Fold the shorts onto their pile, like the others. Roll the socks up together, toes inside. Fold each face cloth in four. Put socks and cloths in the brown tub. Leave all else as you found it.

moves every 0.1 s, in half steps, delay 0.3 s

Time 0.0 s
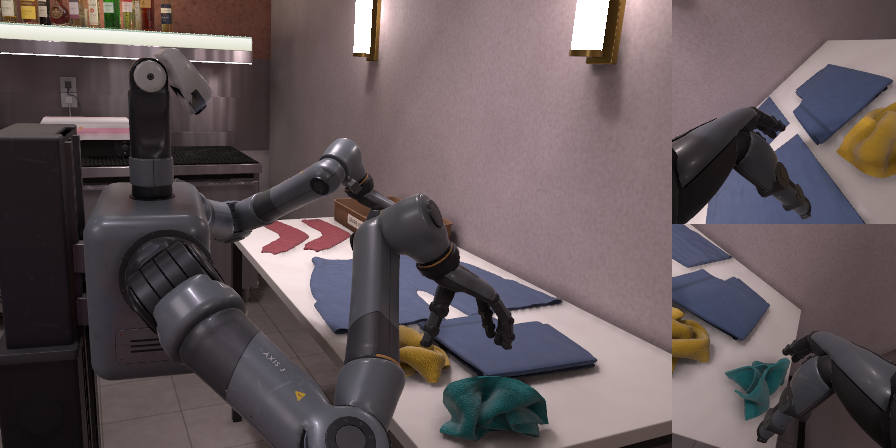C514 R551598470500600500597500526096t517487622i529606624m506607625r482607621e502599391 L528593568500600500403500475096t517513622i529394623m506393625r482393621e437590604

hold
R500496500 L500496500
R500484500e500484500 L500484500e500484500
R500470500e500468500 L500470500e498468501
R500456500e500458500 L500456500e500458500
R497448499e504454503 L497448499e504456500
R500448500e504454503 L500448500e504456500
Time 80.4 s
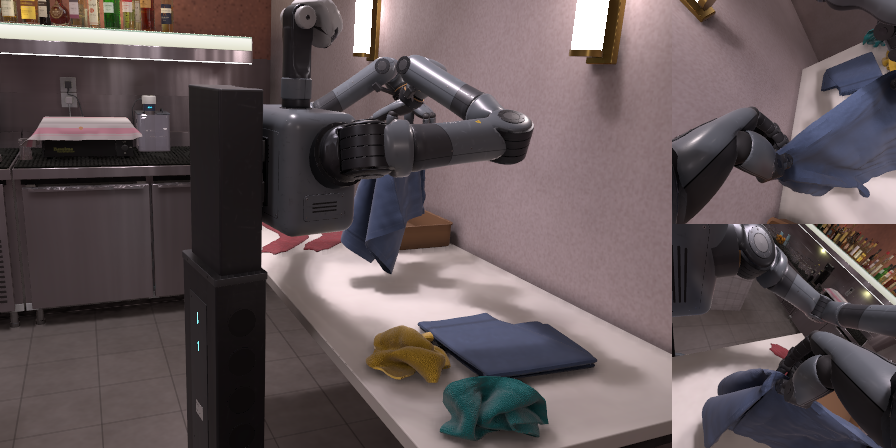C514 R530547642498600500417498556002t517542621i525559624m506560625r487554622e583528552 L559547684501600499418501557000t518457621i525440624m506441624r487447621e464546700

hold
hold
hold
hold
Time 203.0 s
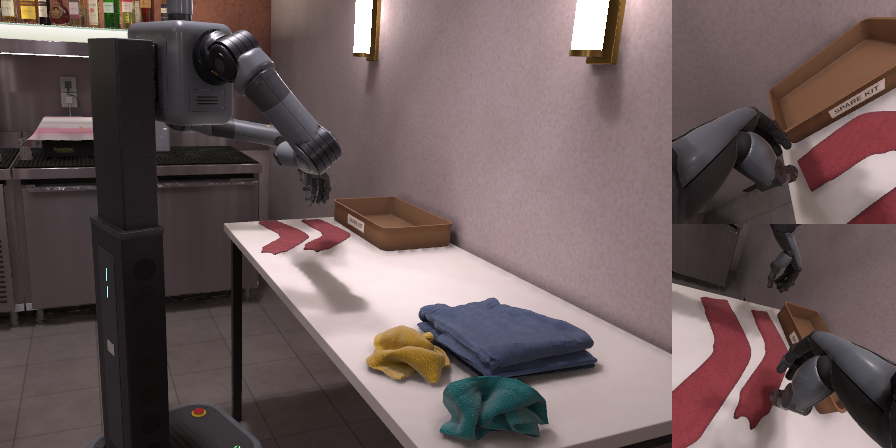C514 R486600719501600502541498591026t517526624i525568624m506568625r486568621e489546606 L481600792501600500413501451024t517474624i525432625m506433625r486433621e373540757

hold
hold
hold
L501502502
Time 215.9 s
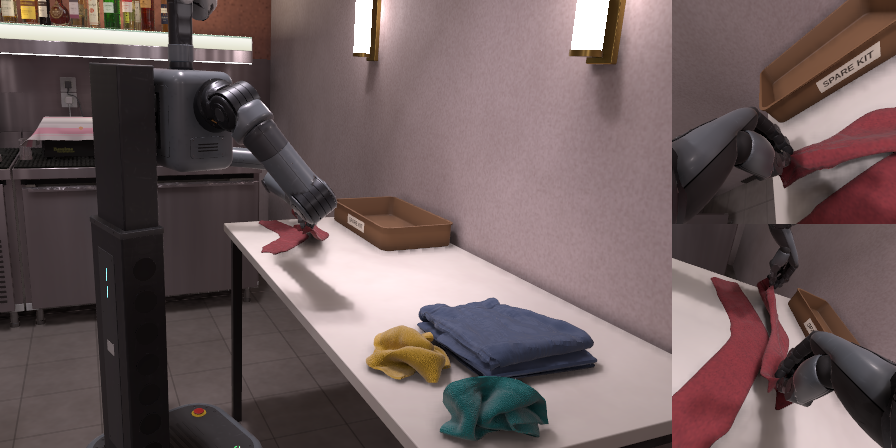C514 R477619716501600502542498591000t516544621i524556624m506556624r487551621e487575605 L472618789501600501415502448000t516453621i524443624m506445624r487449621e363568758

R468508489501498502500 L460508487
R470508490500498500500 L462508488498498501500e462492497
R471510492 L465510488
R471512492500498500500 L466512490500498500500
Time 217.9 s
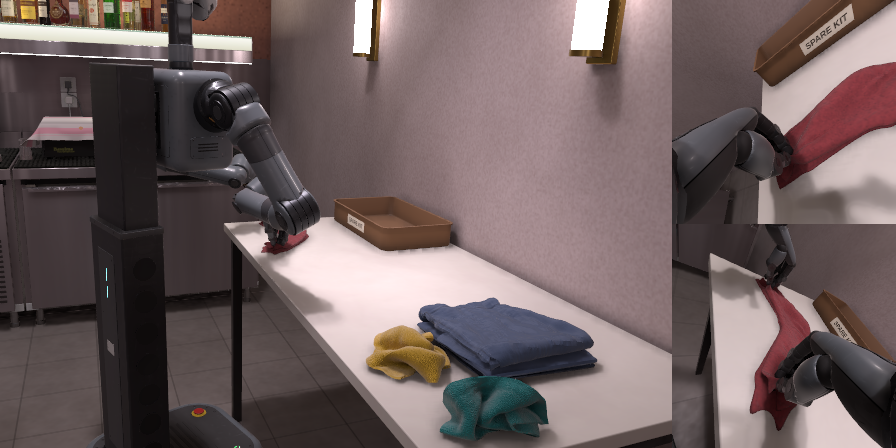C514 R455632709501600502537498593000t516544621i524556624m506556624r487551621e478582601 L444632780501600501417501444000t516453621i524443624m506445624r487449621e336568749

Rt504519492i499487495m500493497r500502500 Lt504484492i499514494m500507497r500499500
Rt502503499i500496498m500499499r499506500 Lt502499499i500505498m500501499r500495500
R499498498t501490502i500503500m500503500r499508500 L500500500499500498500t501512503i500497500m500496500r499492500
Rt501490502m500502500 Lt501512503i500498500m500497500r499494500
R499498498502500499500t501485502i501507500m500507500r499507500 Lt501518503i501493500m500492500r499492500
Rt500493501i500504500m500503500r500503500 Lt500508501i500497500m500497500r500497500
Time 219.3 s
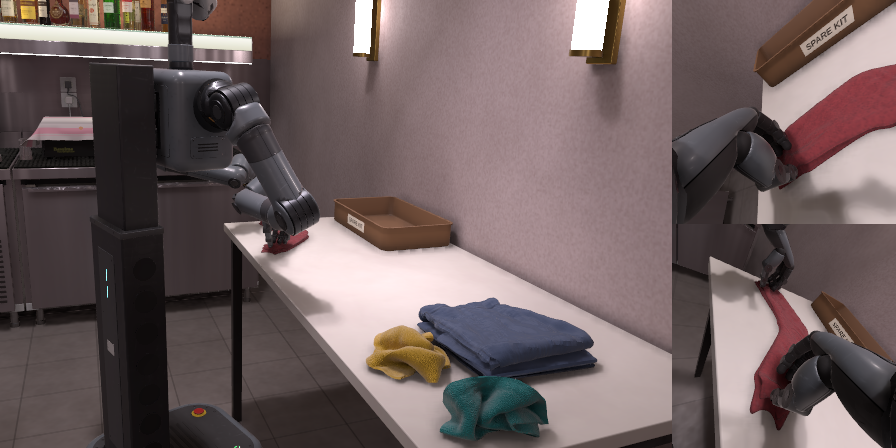C514 R455632709501600504537496593024t517527623i525567624m506567624r486567621e478582599 L445632780502600501417502445023t517473624i525433625m506433624r486433621e336568749

R499500498t500495500i500504500m500505500r500505500 L495476498501530497500t500501500
Rt500497500m500503500r500503500 L494472496501530497500
R499502498t500495500i500504500m500505500r500505500 L493466495500530496500
R499502498t500497500m500502500r500502500 L492462493500532496500
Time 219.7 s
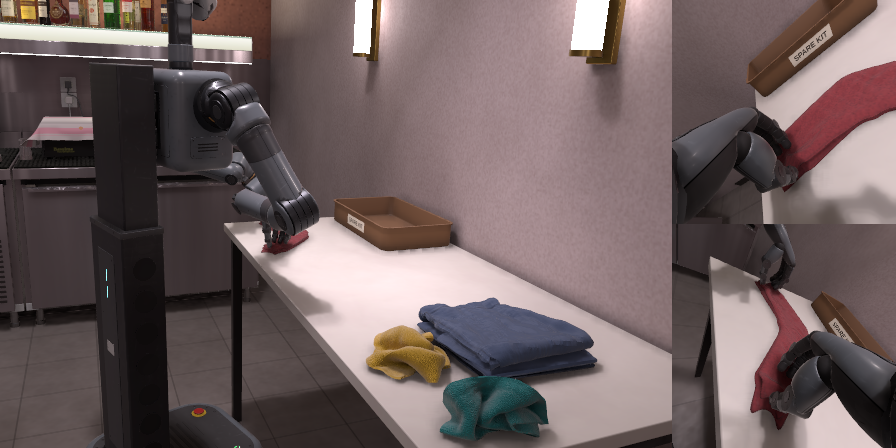C514 R455632709501600504537496593033t517522623i526572624m506572624r485572621e477582599 L444630780504600501408504460027t517475624i526431625m506431625r485431621e334563752

Rt500495500i500505500m500504500r500504500 L492458493501532497500
R499500498t500497500i500503500m500502500r500502500 L492454493499532498500
R499502498t500495500i500505500m500505500r500505500 L490454494499530498500
R499502498 L490456494501528497500e504420521
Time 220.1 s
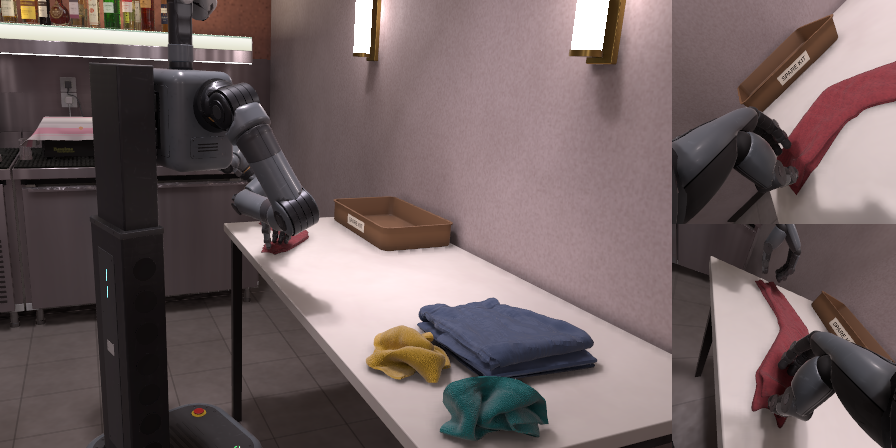C514 R455632708501600504537496593042t517518623i526576624m506576624r485576621e477582599 L442622779507600501402507483028t517475624i526431625m506431624r485431621e331550758

L495472494499518498500e504450512
L499488498
hold
hold
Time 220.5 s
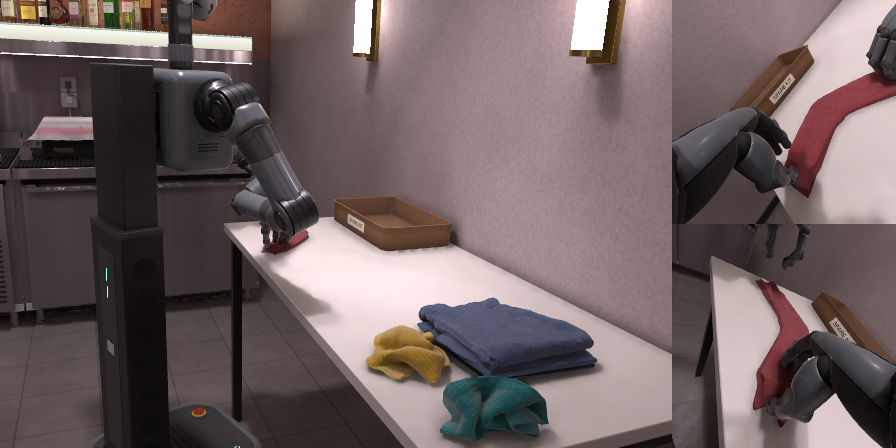C514 R454632708501600504537496593051t517513623i527581624m506581624r484581621e477582599 L440613778509600500400509504028t517475624i526431625m506431624r485431621e331533764

hold
R500504500
R500506500
R500506500
R500506500
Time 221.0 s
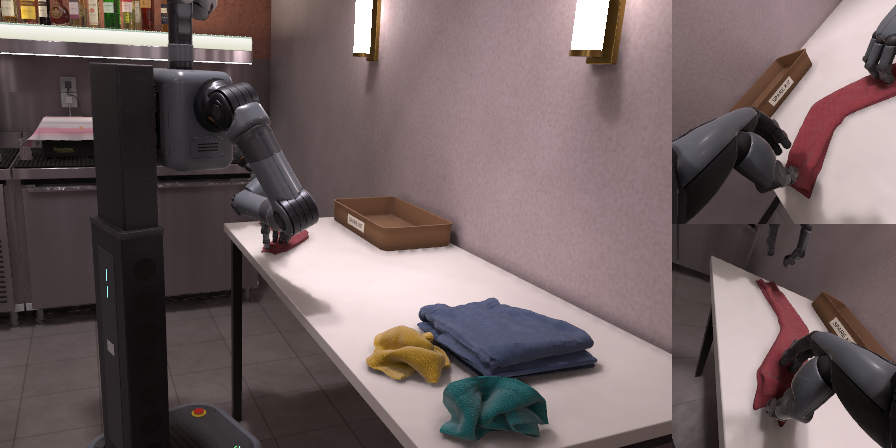C514 R454632708501600504537496593052t517513623i527581624m506581624r484581621e477582599 L440612777509600499401509505028t517475624i526431625m506431624r485431621e332531764

R500508500
R500508500
R500506500
R500506500
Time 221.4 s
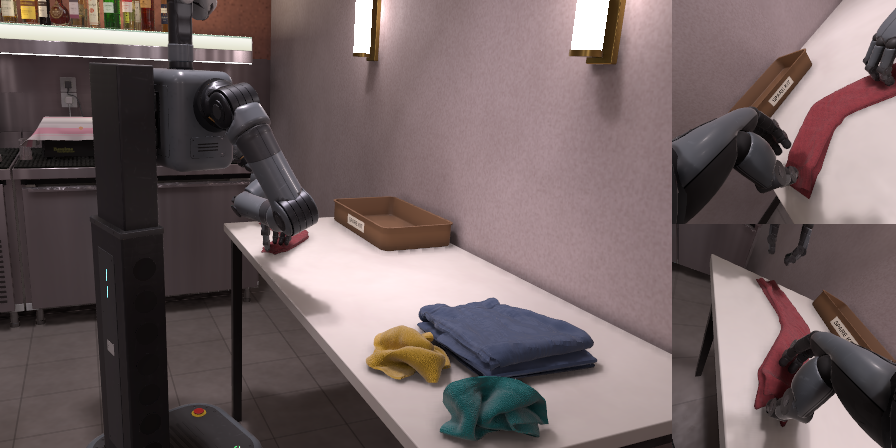C514 R454634708501600504537496593052t517513623i527581624m506581624r484581621e477582599 L440612777509600499401509505028t517475624i526431625m506431624r485431621e332531764

R500508500
R499508498i500500501
Rm500501501
hold
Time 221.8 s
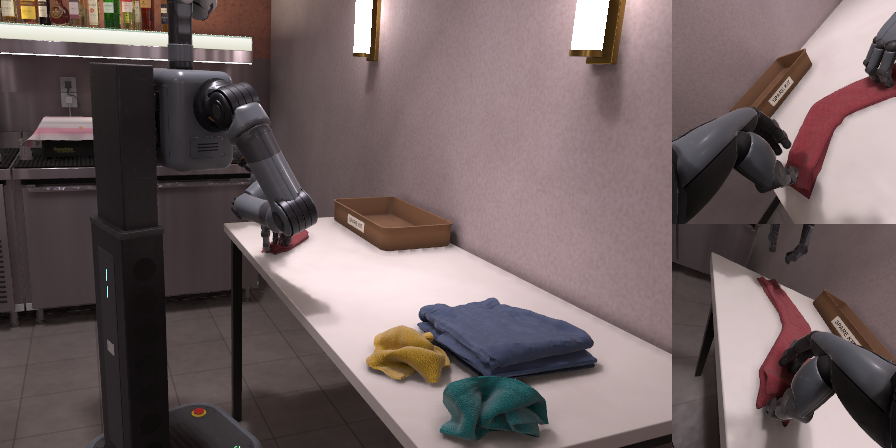C514 R455635708501600504537496593052t517513623i527581624m506581624r484581621e476582599 L440612777509600499401509505028t517475624i526431625m506431624r485431621e332531764

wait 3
Rt501500501
Rm500501501
hold
R499508498
R499506498502500499500
hold
R499508498502500499500
Rt501499500
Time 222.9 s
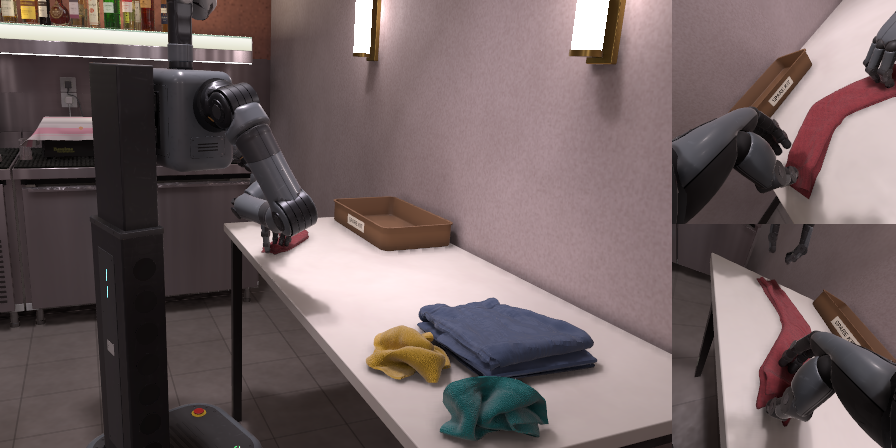C514 R454635708501600504537495593052t517513624i527581625m506581625r484581621e476582599 L440612777509600499401509505028t517475624i526431625m506431624r485431621e332531764

Rm500501500
R500506500
Rt501499499i500501499
hold
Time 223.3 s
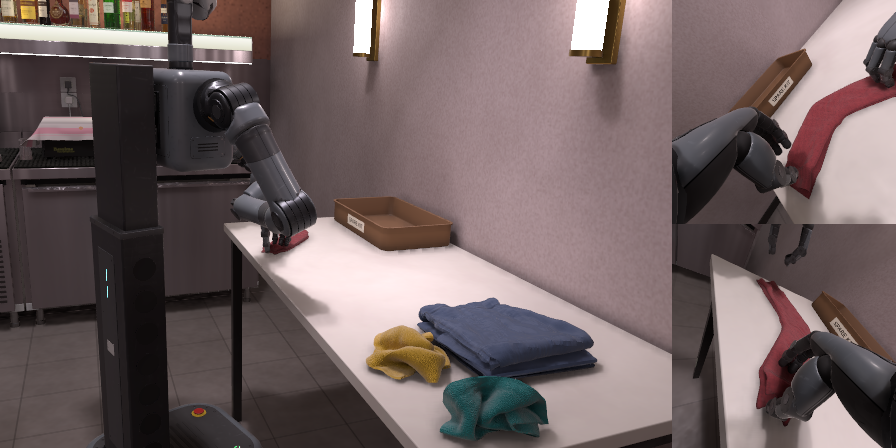C514 R454634708502600506537494593052t517513624i527581625m506581625r484581621e476582598 L440612777509600499401509505028t517475624i526431625m506431624r485431621e332531764

hold
Rm500501500
hold
Rt501500501i500499501m500500499r500499500
Rt501503501i500498501m500499500r500495500
R499506498t501510500i500494500m500497500r501494500
Rt501518498i499491499m500495500
Rt502522496i499489498m500493499
Rt501519497i499490499m500493499r500496500
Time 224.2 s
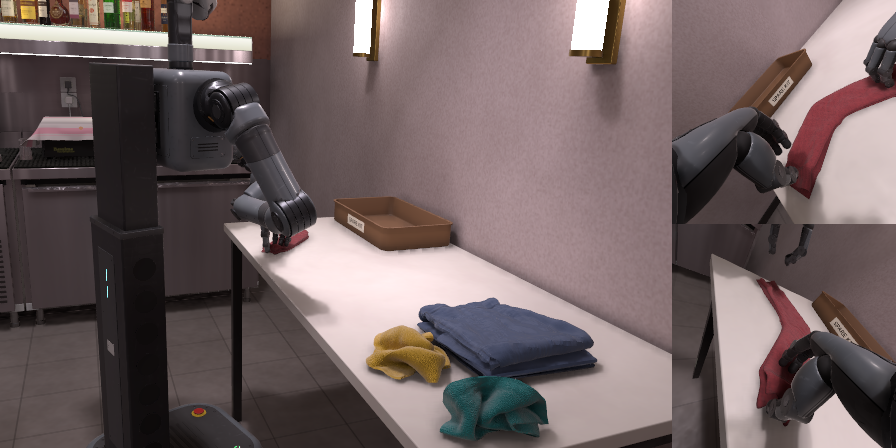C514 R454635708502600506537494593052t517512623i527581625m506581624r484580621e476582598 L440612777509600499401509505028t517475624i526431625m506431624r485431621e332531764

Rt499492502i500502501m500498501r500500499
Rt499486503r500501500 L500500500
R501506497500500500500i501507501r500502500
Rt500492501
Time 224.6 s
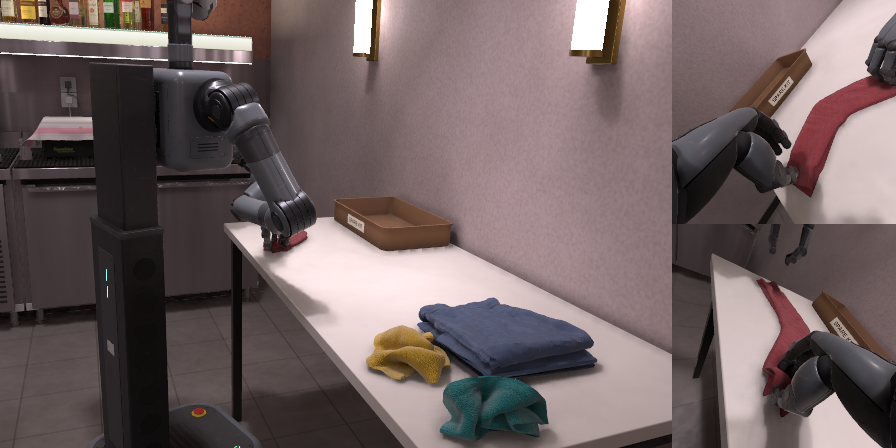C514 R454635708502600506537494593024t518532621i526571623m506575624r485575621e476582598 L440612777509600499401509505028t517475624i526431625m506431624r485431621e332531764

Ri500501500m500499500r500498500
hold
Rt500496500i500501500r500499500 L500500500
Rt500498500i500499500r500497500
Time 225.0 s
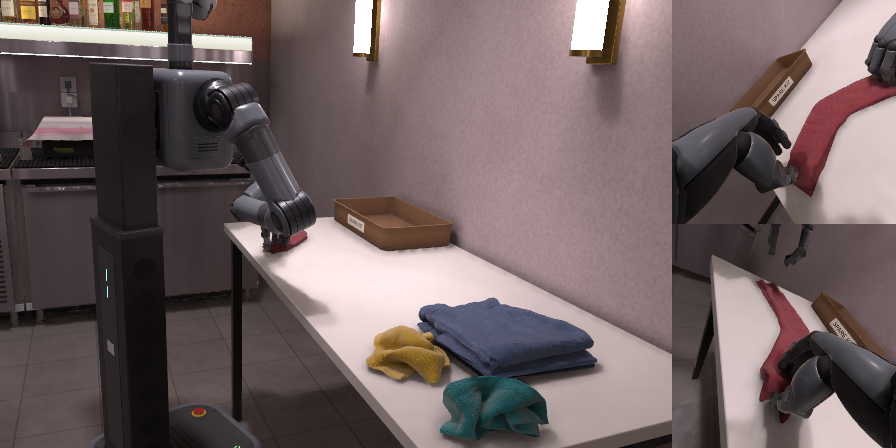C514 R454635708502600507537493593035t517523623i526575625m506574625r485575621e476582598 L440612777509600499401509505028t517475624i526431625m506431624r485431621e332531764

Rt500509498i500494499m500497499r500495500
Rt501519496i499488498m500494498
Rt502528492i499484497m500491498
Rt503527490i499484496m500491498r500498500
Rt502516494m500492499r500496500
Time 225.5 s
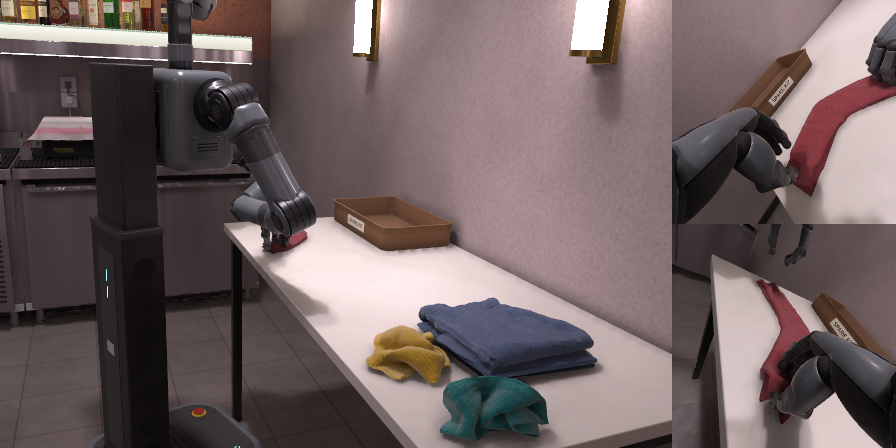C514 R454635708502600506537493593031t517525622i526573624m506573624r485571621e476582598 L440612777509600499401509505028t517475624i526431625m506431624r485431621e332531764

R499506498t501503500i500494499m500495500r500495500
Rt500497503i500497500m500498501r500495500
Rt499491504i500501501m500500501r500496500
R501508497t499486505i500504502m500501502r500496500
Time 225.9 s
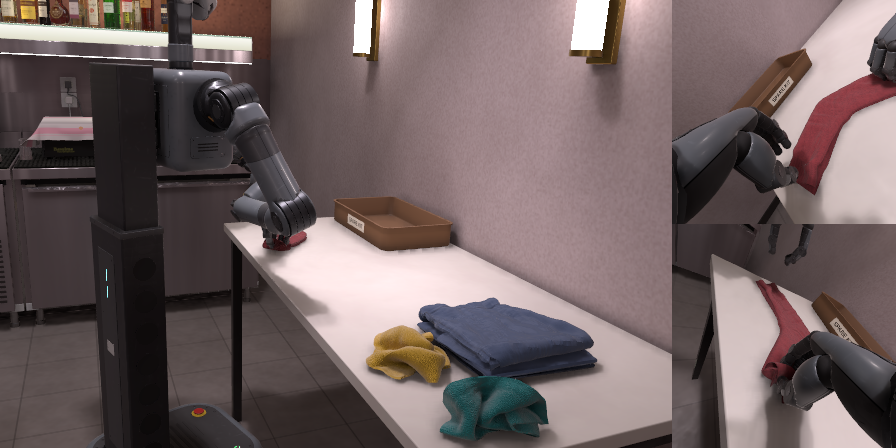C514 R454635708502600507537493593002t518545618i525563623m506565623r486567621e476582598 L440612777509600499401509505028t517475624i526431625m506431624r485431621e332531764

Ri500504501r500498500
Rt499491502m500502501r500502500
Rt499493501m500503501r500505500
Ri500502501r499506500
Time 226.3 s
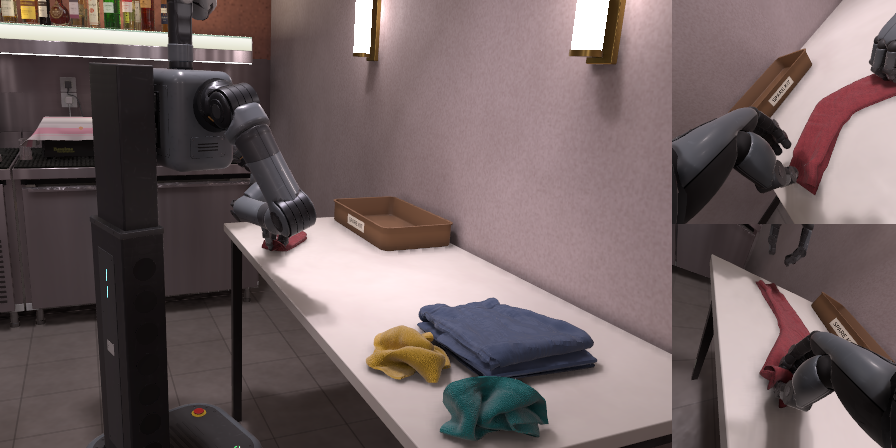C514 R454635708503600507537493593012t517535622i525563624m506564624r486561621e476582598 L440612777509600499401509505028t517475624i526431625m506431624r485431621e332531764

R502508499t499492501i500502501m500504501
Rt499494501i500501501m500502501r500500501
R501508497t499494501r500499500
Rm500502501r500499500
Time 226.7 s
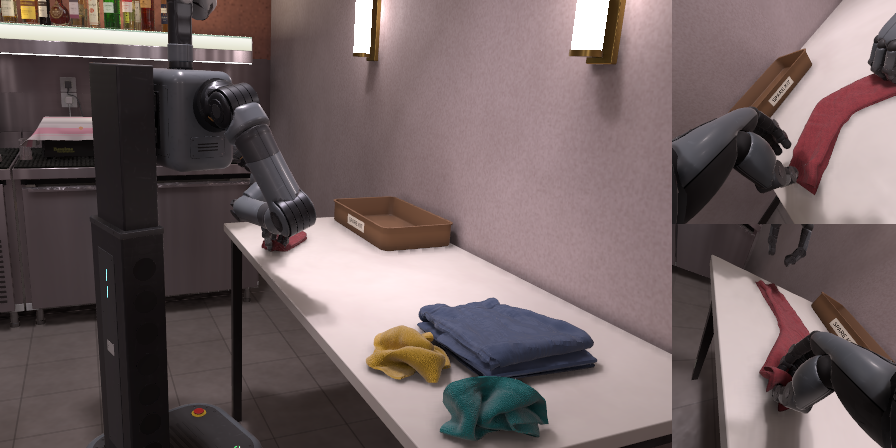C514 R454635708502600507537493593017t517532623i525565624m506564624r486566621e476582598 L440612777509600499401509505028t517475624i526431625m506431624r485431621e332531764

R501508497t500499500i500500501m500501500r500495499
Rt501511497i500494498m500497499r500495500
Rt502521493i499488496m500494498
R501506497t503526491i499485495m500493498
Rt503523490i499486495m500493498r500498500
R501506497t503521490i499486495m500493498r500498500
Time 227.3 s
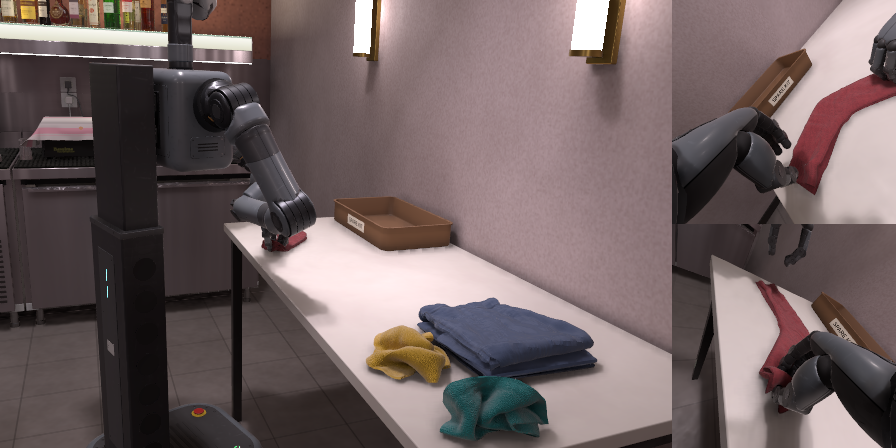C514 R454635708502600507537493593014t517534622i525563624m506564624r486562621e476582598 L440612777509600499401509505028t517475624i526431625m506431624r485431621e332531764

Rr500498500
R500508500t503518491i499487495r500498500
Rt502515494i499488496m500494499r500498500
Rt502512495i499490497m500495499
R501508497t503518492i499486495m500493498
Rr500498500
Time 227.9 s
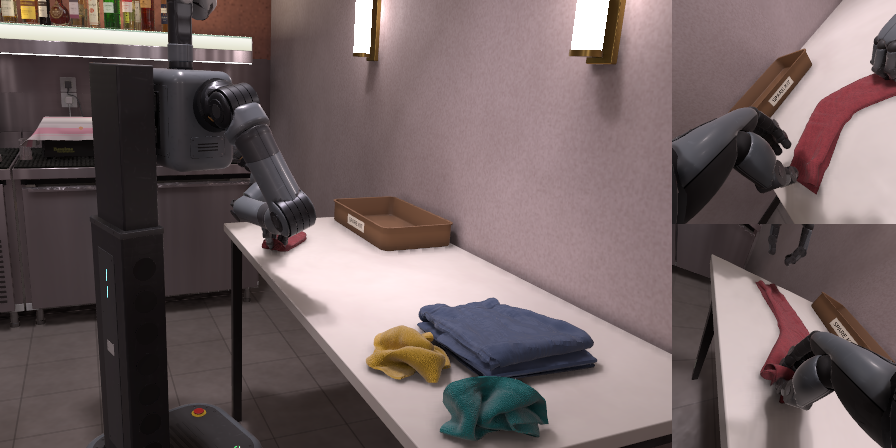C514 R454635708502600507537493593002t517542620i525560623m506561623r486558621e475582598 L440612777509600499401509505028t517475624i526431625m506431624r485431621e332531764

R501506497t503522489i499484494m500492497
Rt503523489i499483494
R501508497
Rt504524488m500491497
Ri499482493r500499500
hold
Rt504525488
Rm500491497
Rr500499500
Rm500490496
R500500500500500500500t504526487i498481492
R503500501495500507500
R508498503489500519500r500499500
R513494503487500527500
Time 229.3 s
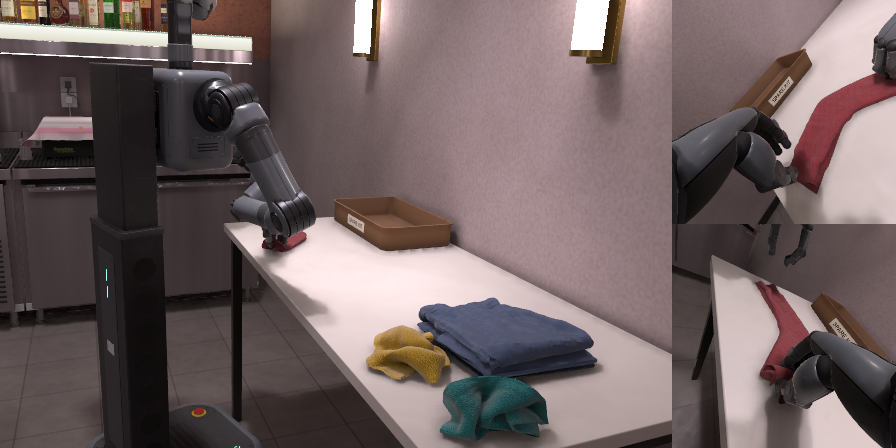C514 R454635708502600507537493593001t517542621i525559624m506560624r487555621e475582597 L440612777509600499401509505028t517475624i526431625m506431624r485431621e332531764

R513492504488500529500
R513490504488500529500
R512490505488500529500m500490496
R512490505489500528500
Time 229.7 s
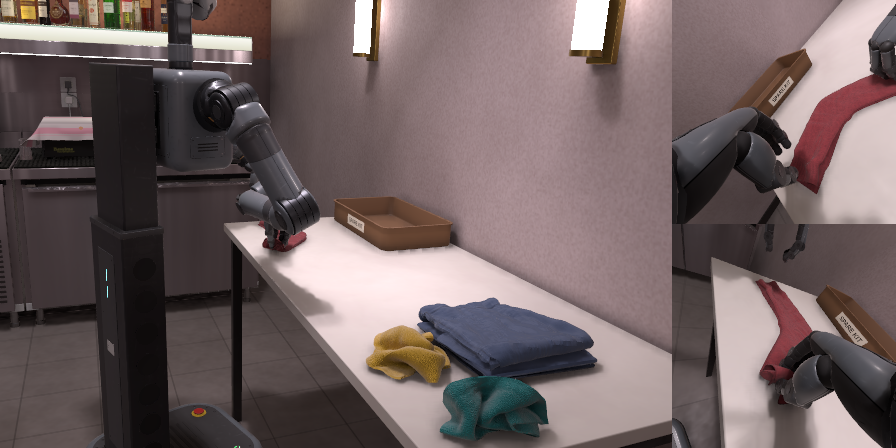C514 R455634708491600501537503593001t517542621i525559624m506560624r487555621e479581599 L440612777509600499401509505028t517475624i526431625m506431624r485431621e332531764

R513492504489500528500
R516494505488502529500m500490496e529478517
R516494505488502529500
R516496505489500528500
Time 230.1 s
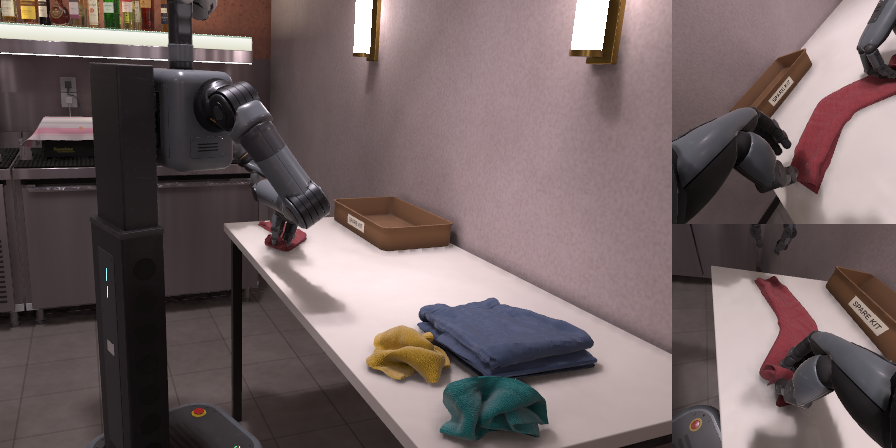C514 R457632709470595492535518592001t517542621i525559624m506560624r487554621e484577602 L440612777509600499401509505028t517475624i526431625m506431624r485431621e332531764

R514498506490500530500m500490496r500499500
R515498508488500529500
R514500506488500529500
R516502505488500529500t504527486
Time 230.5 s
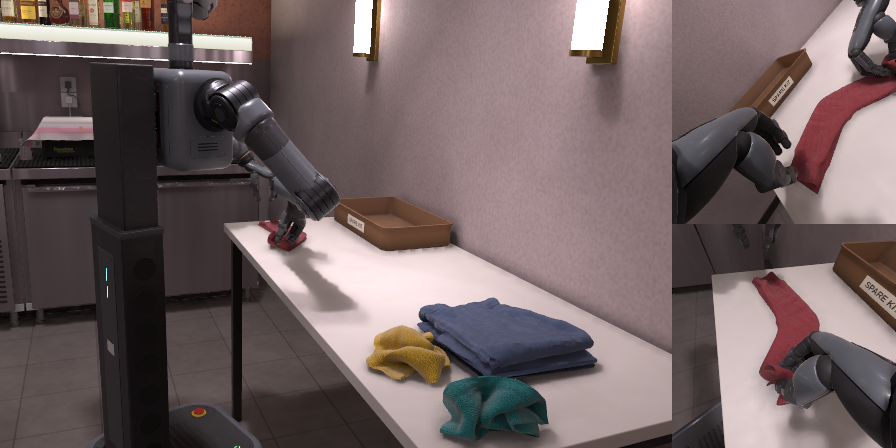C514 R460630710451586485530533589001t517541621i525559624m506559624r487554621e490573606 L440612777509600499401509505028t517475624i526431625m506431624r485431621e332531764

R516504505488502529500
R516504505489502528500
R514506506489500528500
R514506506489500528500
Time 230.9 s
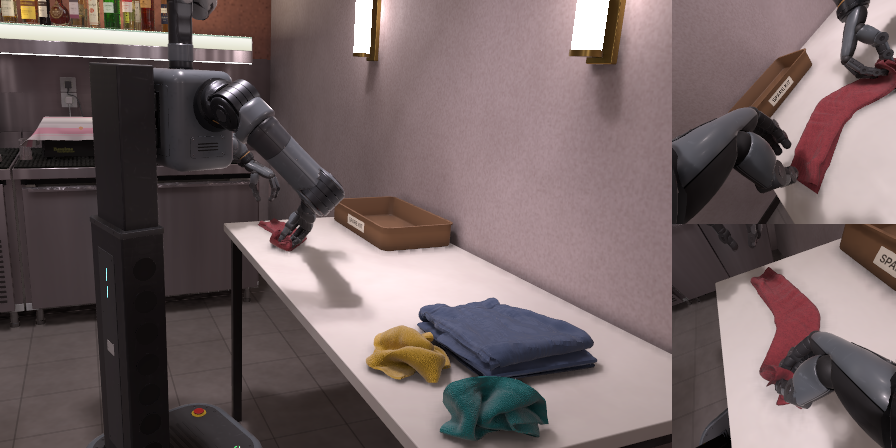C514 R462630711433571478521547586001t517541621i525558624m506559624r487553621e492571611 L440612777509600499401509505028t517475624i526431625m506431624r485431621e332531764

R517506507488500529500r500501500
R513506504490500521500
R507506501
hold
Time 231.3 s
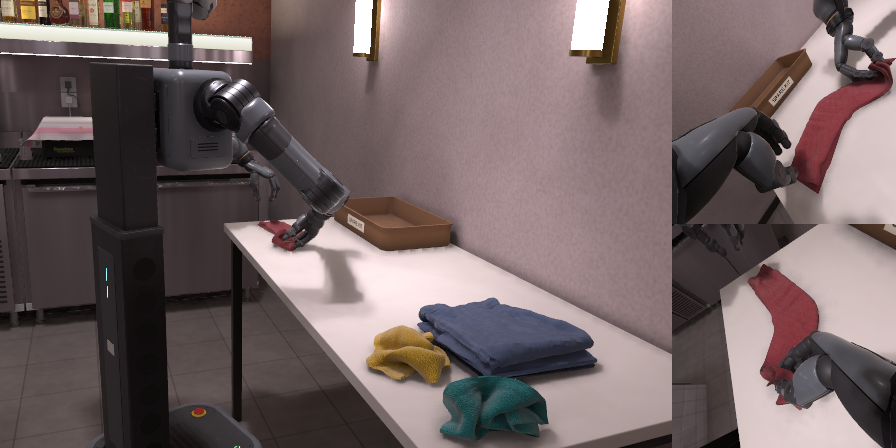C514 R465630713420553473510557581001t517541621i525558624m506559624r487551621e492572617 L440612777509600499401509505028t517475624i526431625m506431624r485431621e332531764

R501506497500500500500
hold
hold
R502502499495496494500
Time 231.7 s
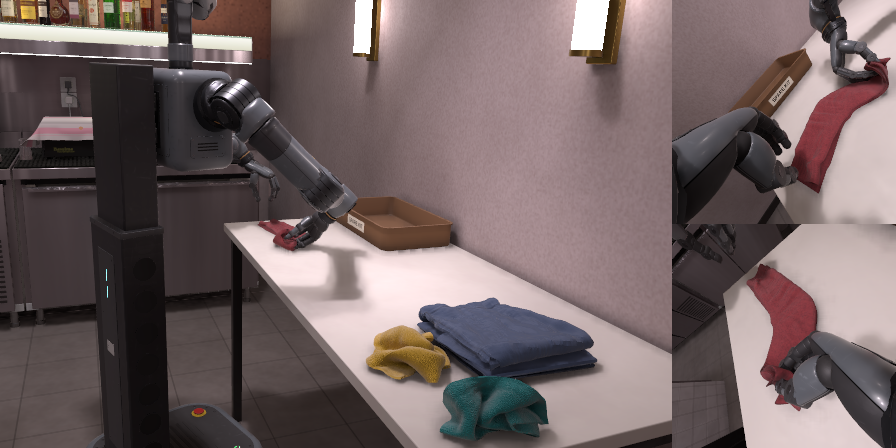C514 R466630713415544471505561579001t517541621i525558624m506559624r487549619e492572621 L440612777509600499401509505028t517475624i526431625m506431624r485431621e332531764

R500496500487488487500
R499494503482482482500m500490496
R497492508482482482500
R496492509484482481500
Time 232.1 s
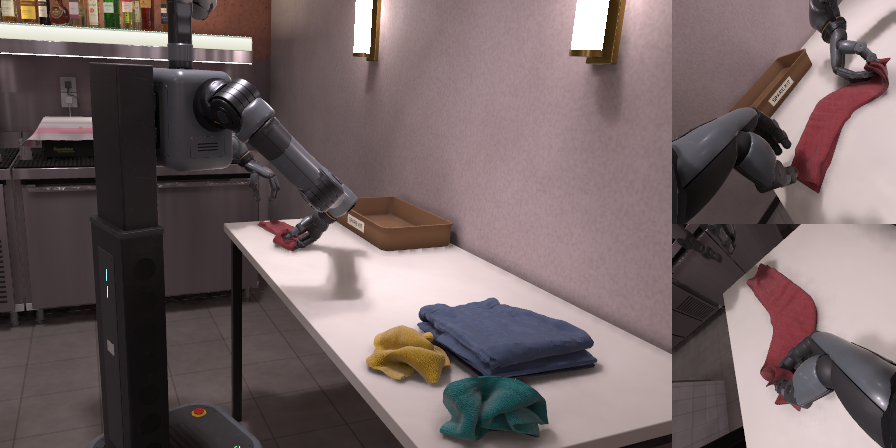C514 R467630713416545470505562578001t517541621i525558624m506559624r487550620e492572622 L440612777509600499401509505028t517475624i526431625m506431624r485431621e332531764

R496492509483480479500i498481492
R496494509481480480500
R496496511481482480500
R495496512484482481500t505528486
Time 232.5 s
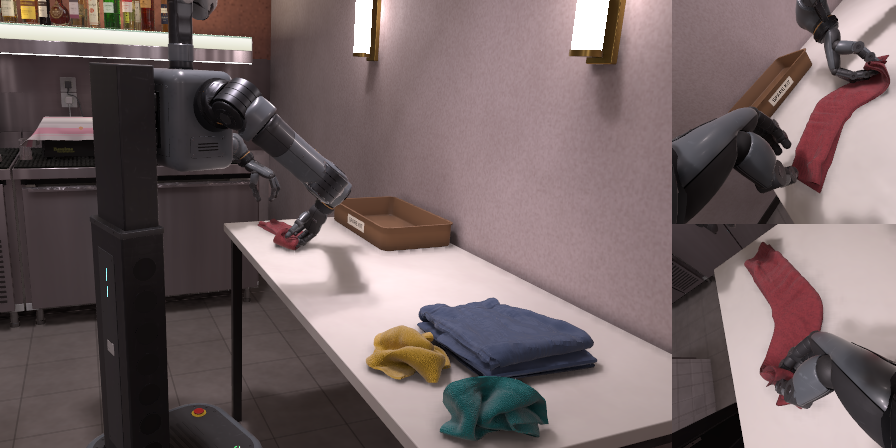C514 R466629714428550453504571570001t516541621i525558624m506559624r487553621e494568631 L440612777509600499401509505028t517475624i526431625m506431624r485431621e332531764

R496496513484482481500
R496498513484480481500
R496502513484478481500
R495504516487478482500r500499500
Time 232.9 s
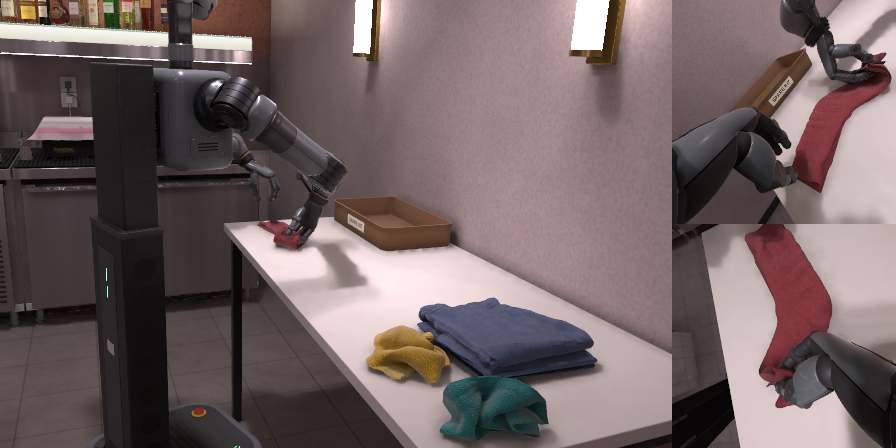C514 R466628716443552437506579561001t516541622i524558624m506559624r487553621e494563642 L440612777509600499401509505028t517475624i526431625m506431624r485431621e332531764

R496504518487476484500
R496506520487476484500
R496508522487476482500
R497506517491482487500
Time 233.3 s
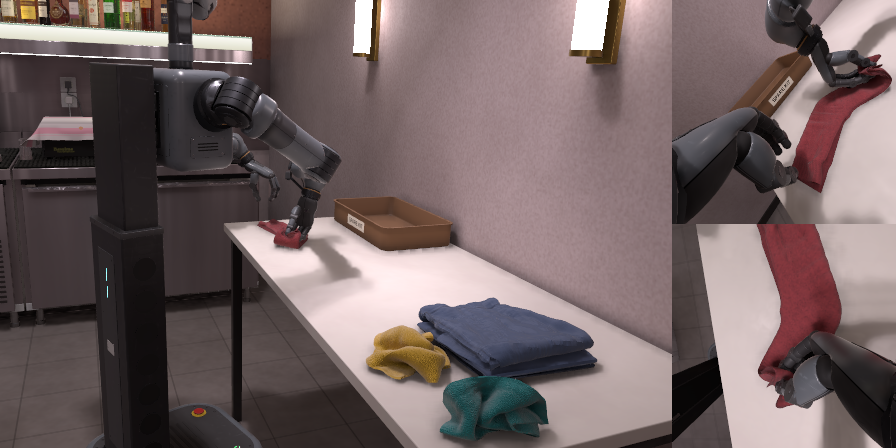C514 R466628718458551425508585553001t516541622i524558624m506559624r487553621e489560655 L440612777509600499401509505028t517475624i526431625m506431624r485431621e332531764

R497502508
R500500500
hold
hold
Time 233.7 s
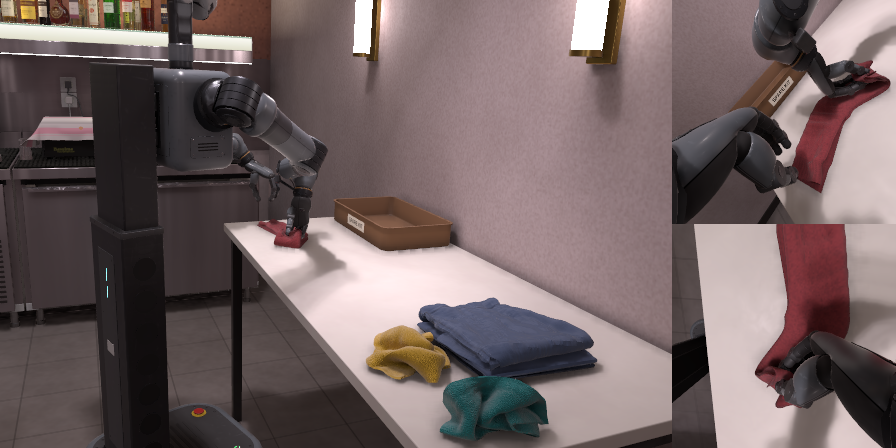C514 R466629722480547414510588545001t516541622i524558624m506559624r487552621e481557667 L440612777509600499401509505028t517475624i526431625m506431624r485431621e332531764

hold
hold
hold
hold
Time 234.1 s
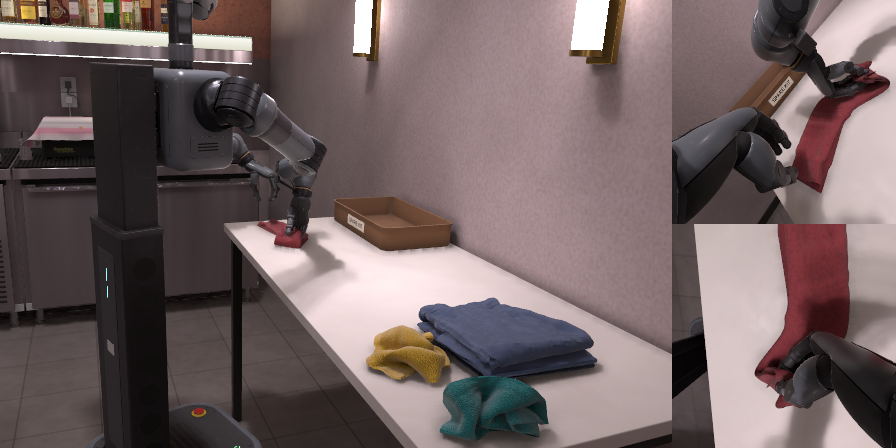C514 R466629722481547414510588546001t516541622i524558624m506559624r487552621e480556667 L440612777509600499401509505028t517475624i526431625m506431624r485431621e332531764

hold
hold
hold
hold
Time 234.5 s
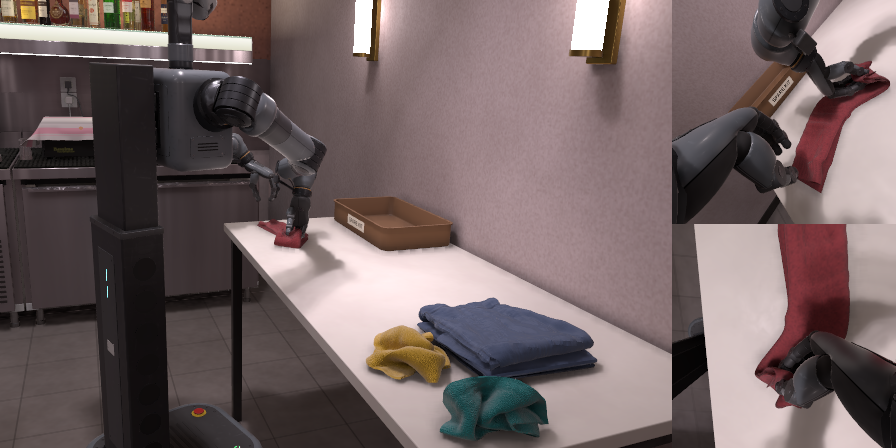C514 R466629723480547414510588546001t516541622i524558624m506559624r487552621e480556667 L440612777509600499401509505028t517475624i526431625m506431624r485431621e332531764

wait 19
R501502497504500498500t504523490i499485494m500491497
R501506493510500497500t504520492i499486495m500492497
R501506493513500498500t503514495i499490497m500494498r500502500
R500502496514500497500t502502499i500497499m500498499r499506500
R500500496518500495500t501493501i500502500m500502500r499508500e531500469
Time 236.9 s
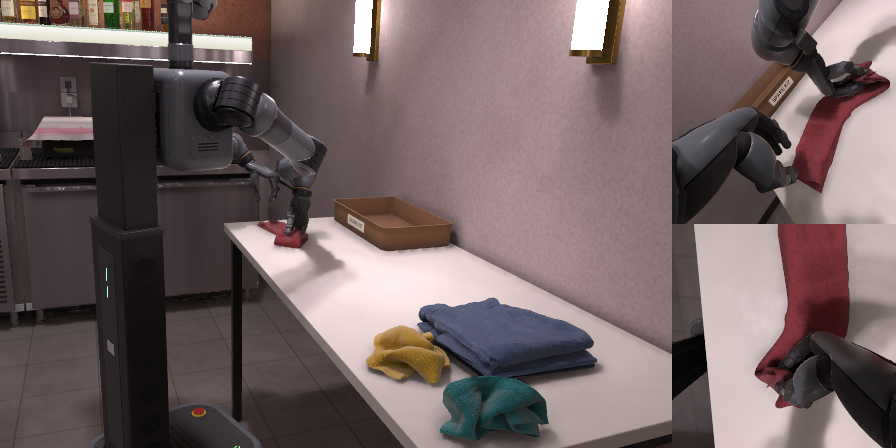C514 R466629722481547414510588546001t516541622i524558624m506559624r487552621e481557667 L440612777509600499401509505028t517475624i526431625m506431624r485431621e332531764

R500500496524500495500m500501500
R499498498526500494500t501490501i501506500m500505500r499506500
R499496498528502493500t500494501i500504500m500503500r500503500
R501498497529502495500t500494500i500505500m500505500r500505500
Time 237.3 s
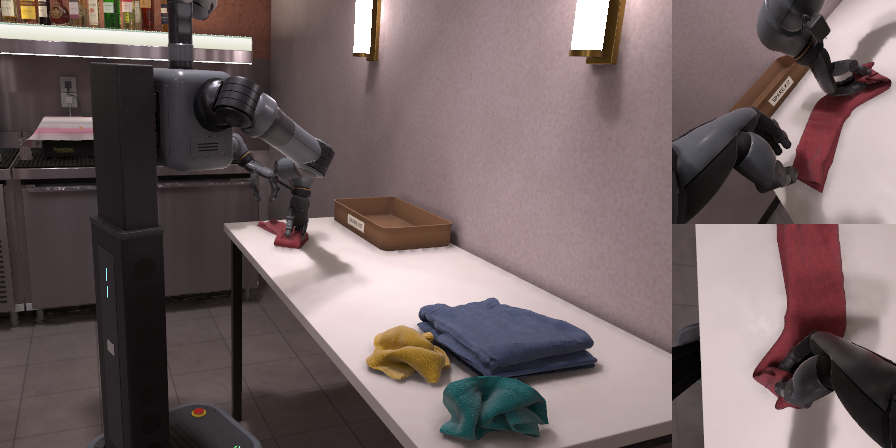C514 R466631721482558420513582556004t516538622i525558625m506559625r487557621e487558660 L440612777509600499401509505028t517475624i526431625m506431624r485431621e332531764

R499498498529500495500t500498500i500502500m500502500r500503500
R500500500529500495500t500496500i500504500m500504500r500505500
R501500502528500493500t500498500i500502500r500503500
R501502502528500493500t500496500i500505500m500505500r500504500
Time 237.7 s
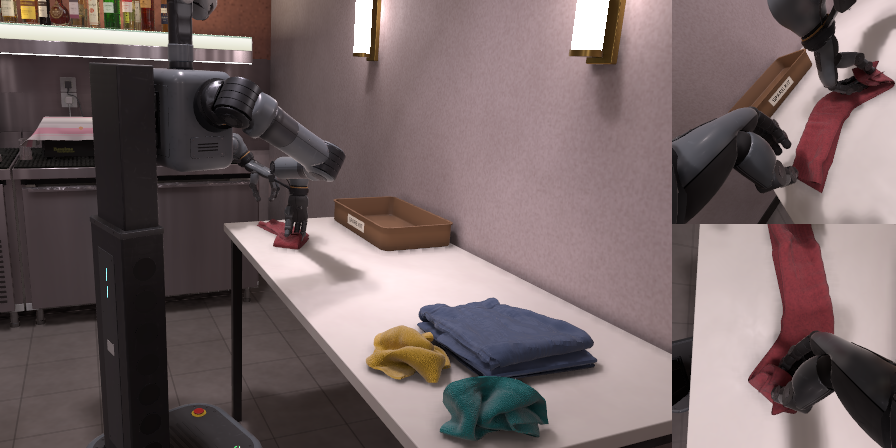C514 R466630722485574435517567572017t517530624i525563625m506563625r486563621e494559650 L440612777509600499401509505028t517475624i526431625m506431624r485431621e332531764

R499500503529500495500t500498500i500502500m500502500r500502500
R499502503529500495500t500495500i500505500m500505500r500504500
R501502502526500494500t500497500i500502500m500502500r500502500
R501502502524500495500t500494500i500505500m500505500r500505500
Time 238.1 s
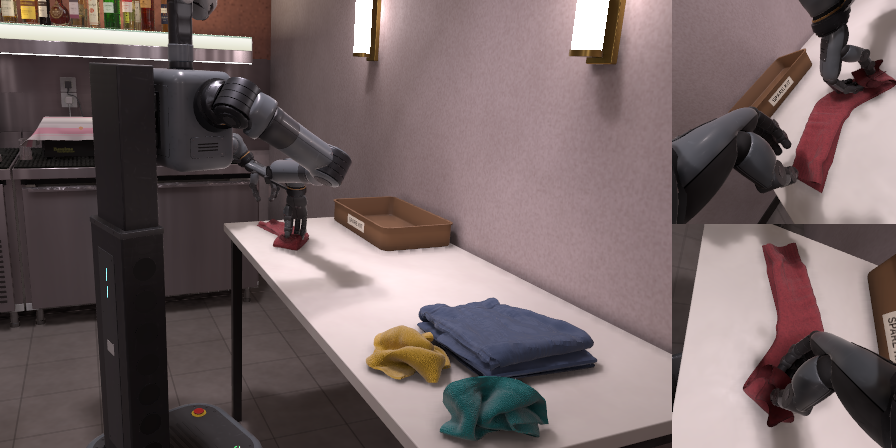C514 R466631723489587452520549585024t517527623i525567625m506567625r486568621e497560641 L440612777509600499401509505028t517475624i526431625m506431624r485431621e332531764

R499502503521500496500t500498500i500502500m500502500r500502500
R500502504518500495500t500495500i501506500m500505500r499506500
R502502504520500495500t500498500i500502500m500502500r500502500
R501502502520500495500t500494500i501506500m500506500r499506500e500506473
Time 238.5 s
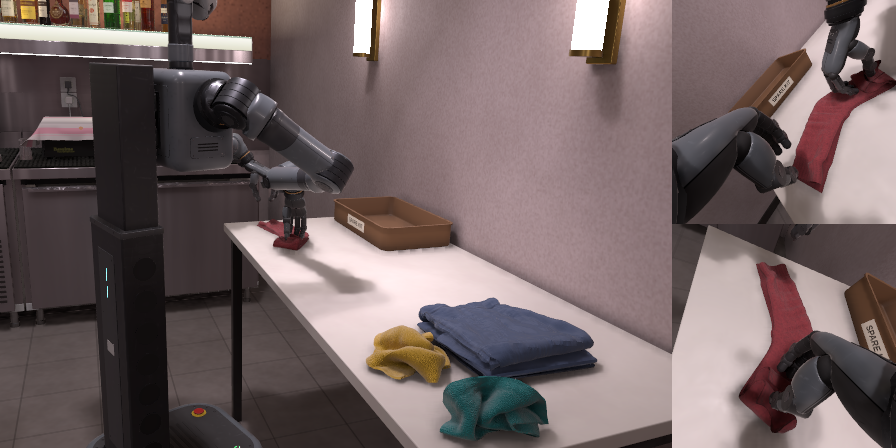C514 R466631724493595471522530593032t517522623i526571625m506571625r485571621e498563632 L440612777509600499401509505028t517475624i526431625m506431624r485431621e332531764

R501502502518500495500
R500502500511500499500
R500502500
hold
